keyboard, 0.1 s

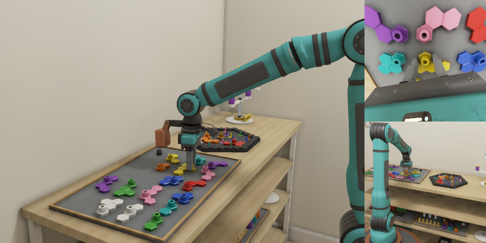R 33 480 1183, 0 100 0, -25 0 -97, 35. Camera 511, 0 26 97, 100 0 0

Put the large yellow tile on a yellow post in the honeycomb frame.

> x35
